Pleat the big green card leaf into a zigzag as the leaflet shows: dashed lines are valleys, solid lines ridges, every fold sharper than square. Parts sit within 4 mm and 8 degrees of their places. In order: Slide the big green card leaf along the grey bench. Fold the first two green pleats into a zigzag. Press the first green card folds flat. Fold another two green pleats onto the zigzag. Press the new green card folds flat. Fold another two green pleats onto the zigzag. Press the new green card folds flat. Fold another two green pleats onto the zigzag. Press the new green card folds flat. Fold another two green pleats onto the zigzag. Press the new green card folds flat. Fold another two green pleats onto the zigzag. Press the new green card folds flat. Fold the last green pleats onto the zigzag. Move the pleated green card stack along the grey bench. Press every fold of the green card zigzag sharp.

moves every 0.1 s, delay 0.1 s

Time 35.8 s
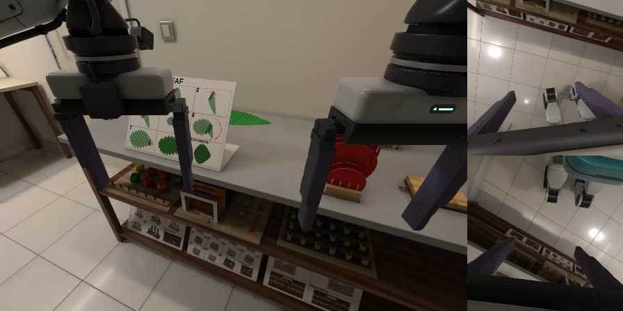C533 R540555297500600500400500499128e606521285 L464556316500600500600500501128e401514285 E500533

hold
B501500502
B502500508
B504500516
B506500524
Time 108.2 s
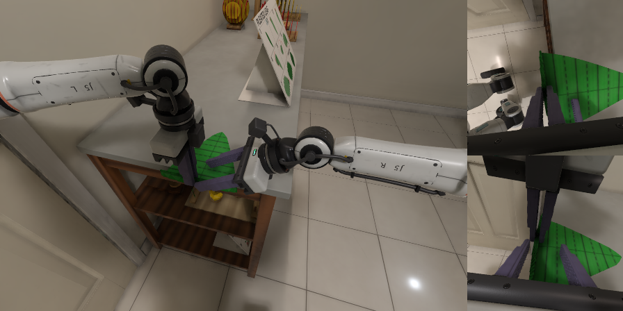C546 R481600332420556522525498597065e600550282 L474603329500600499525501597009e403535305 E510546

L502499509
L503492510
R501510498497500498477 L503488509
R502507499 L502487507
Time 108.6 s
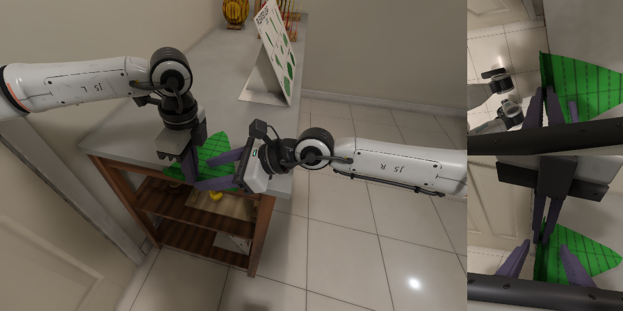C546 R481600332420556523526498597065e600550282 L475602332499600499526502597009e405535306 E510546

R502504500 L501489504
L500493501
R500504500
R499504496498499500500
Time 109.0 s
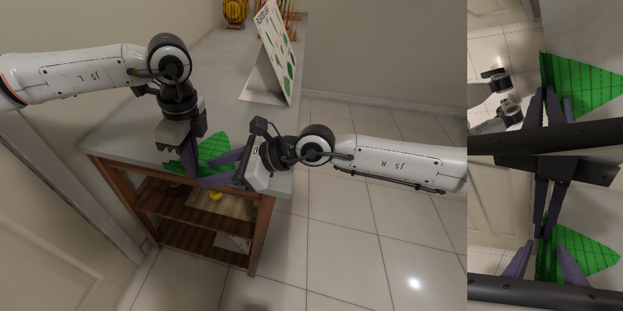C546 R482600333421557522526498597043e600550282 L475598332500600499526501597009e405533306 E510546

R499504496498499500488
hold
R499505496498499499497 L500501500500500500510
L500501500500500500506
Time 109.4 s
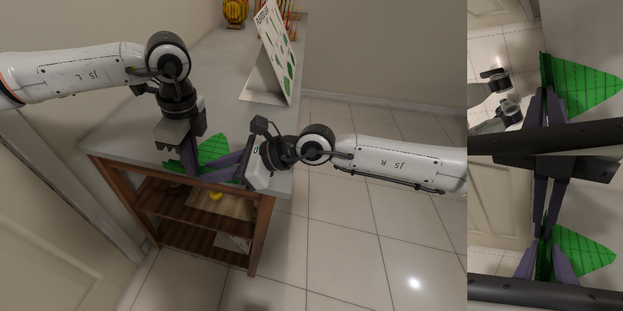C546 R482600333421557522526499597030e600550282 L475598332500600500525500597009e405533306 E510546

hold
hold
hold
hold
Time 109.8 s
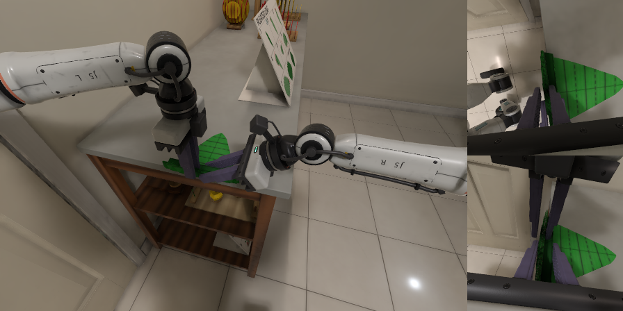C546 R482600333421557521525499597029e600550282 L475598332500600500525500597015e405533306 E510546

hold
R500500500500500500500 L500500500
hold
hold
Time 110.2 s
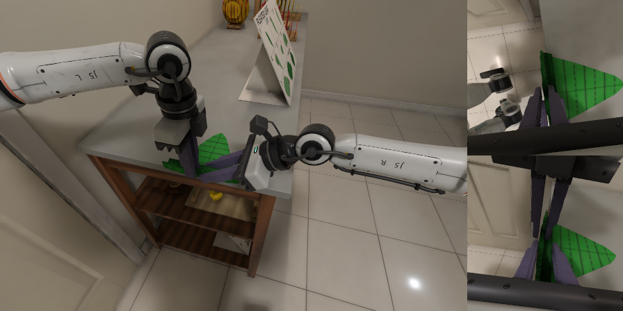C546 R482600333421557522526499597029e600550282 L475598332500600500525500597015e405533306 E510546

hold
hold
R499502498499500500500 L500501501
R499504497498500500500
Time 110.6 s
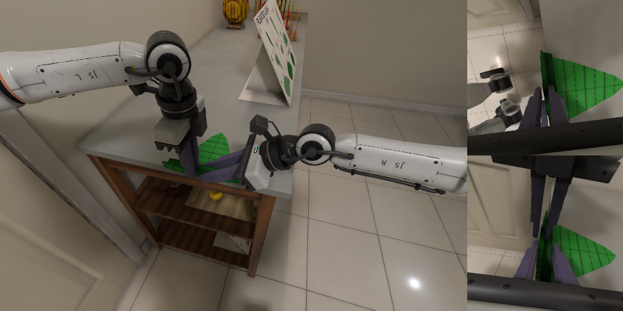C546 R482600333421557522526499597029e600550282 L475598332500600500525500597015e405533306 E510546

L501498501
R499504497499499499490 L501495501
R499503497499499499490 L501495501
R499503497499499499490 L500498501
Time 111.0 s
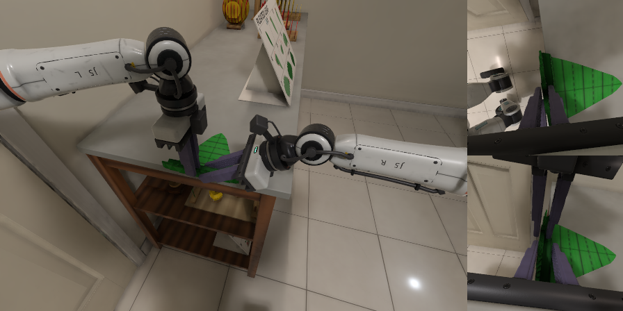C546 R482600333421557521526499597029e600550282 L475596333500600500525500597015e405533306 E510546

R499502498 L500499502
R500502498499500500490 L500499502500500500511
R500501499499500500490 L501499502
R500501499499500499493 L501499502
